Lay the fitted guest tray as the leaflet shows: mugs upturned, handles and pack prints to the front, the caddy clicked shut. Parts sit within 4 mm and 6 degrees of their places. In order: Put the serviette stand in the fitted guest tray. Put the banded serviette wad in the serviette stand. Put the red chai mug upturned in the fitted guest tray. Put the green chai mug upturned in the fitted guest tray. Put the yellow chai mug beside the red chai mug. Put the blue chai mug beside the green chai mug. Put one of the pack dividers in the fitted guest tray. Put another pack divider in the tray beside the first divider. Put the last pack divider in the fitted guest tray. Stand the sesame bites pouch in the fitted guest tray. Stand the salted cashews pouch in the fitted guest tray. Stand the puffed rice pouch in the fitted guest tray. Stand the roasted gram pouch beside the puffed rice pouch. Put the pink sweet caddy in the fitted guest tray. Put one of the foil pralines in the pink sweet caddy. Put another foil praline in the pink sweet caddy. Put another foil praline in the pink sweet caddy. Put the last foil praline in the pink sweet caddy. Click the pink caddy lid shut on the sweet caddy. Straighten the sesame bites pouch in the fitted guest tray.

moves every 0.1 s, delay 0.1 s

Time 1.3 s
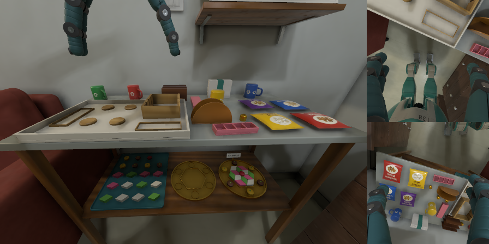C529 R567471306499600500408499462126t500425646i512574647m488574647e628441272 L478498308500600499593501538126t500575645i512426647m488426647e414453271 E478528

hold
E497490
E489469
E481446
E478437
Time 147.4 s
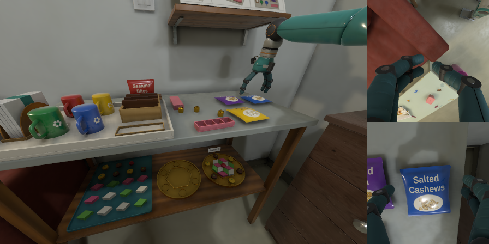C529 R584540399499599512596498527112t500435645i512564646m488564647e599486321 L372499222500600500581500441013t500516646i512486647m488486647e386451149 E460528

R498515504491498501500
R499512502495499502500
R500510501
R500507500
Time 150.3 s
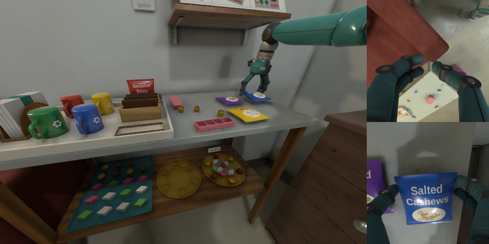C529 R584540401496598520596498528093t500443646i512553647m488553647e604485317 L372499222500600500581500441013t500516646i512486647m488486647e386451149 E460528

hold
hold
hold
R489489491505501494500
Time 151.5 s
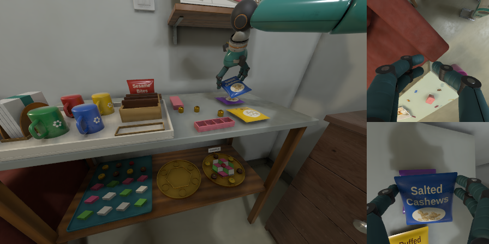C529 R546525390515583554591467525093t500443646i512553647m488553647e602482320 L372499222500600500581500441013t500516646i512486647m488486647e386451149 E460528

R448490488514495502500
R449490487514495504500e479516511
R450489486515496505500e476517511
R451488486515496506500e473520510
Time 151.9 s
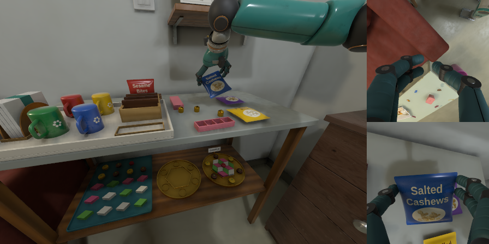C529 R523520385508569572591465523093t500443646i512553647m488553647e591489325 L372499222500600500581500441013t500516646i512486647m488486647e386451149 E460528

R451487486514496507500e471521509
R452486485513496508500e469520508
R452485484514496509500e468520506
R453486483514496510500e466520504
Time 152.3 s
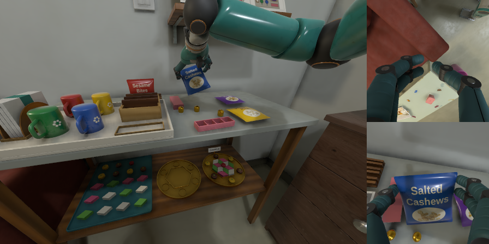C529 R501513378496552585593471522093t500443646i512553647m488553647e578498328 L372499222500600500581500441013t500516646i512486647m488486647e386451149 E460528

R453486483514496510500e464526499
R453488482514496511500e461537490
R453489480514496513500e460545481
R454491480515496514500e461547474
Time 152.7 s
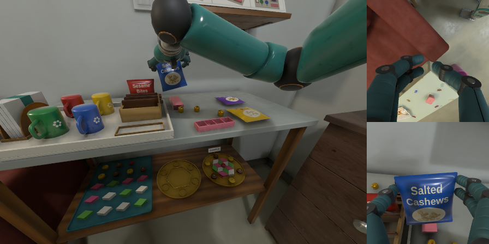C529 R480507370483531593596483523093t500443646i512553647m488553647e560513325 L372499222500600500581500441013t500516646i512486647m488486647e386451149 E460528

R456494480516496515500e464544468
R461499481515497515500e472536468
R468503483513497513500e481527472
R481503490508498508500e491515483
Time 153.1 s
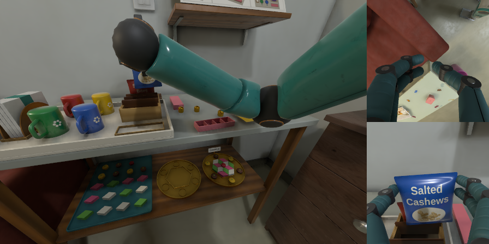C529 R462505361474506596597499526093t500443646i512553647m488553647e547529312 L372499222500600500581500441013t500516646i512486647m488486647e386451149 E460528

R494502497503499503500e499505494
hold
hold
hold
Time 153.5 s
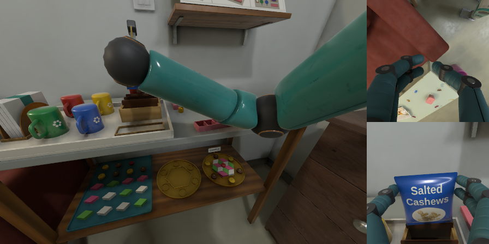C529 R460506361473503596596500527093t500443646i512553647m488553647e547530310 L372499222500600500581500441013t500516646i512486647m488486647e386451149 E460528

hold
R499506499501500500500e500507491
R498512497e500513484
R499513497501500499500e501511487
R499511498
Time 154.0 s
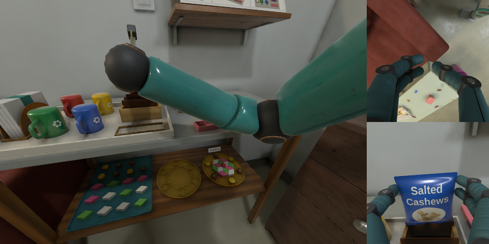C529 R460509360473502596596500527093t500443646i512553647m488553647e547534305 L372499222500600500581500441013t500516646i512486647m488486647e386451149 E460528

R499512499
R499514500
R500516500e503507489
R501519500e503510483
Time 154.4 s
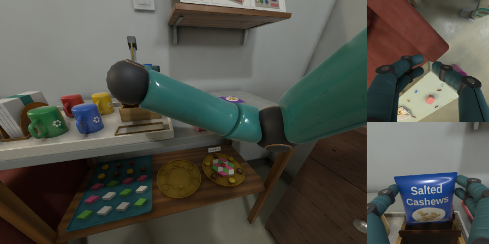C529 R459514360473502596596499527093t500443646i512553647m488553647e548536302 L372499222500600500581500441013t500516646i512486647m488486647e386451149 E460528

R501521500e503509484
R500521500e502509484
R500518500e501510483
R500515500e501507488
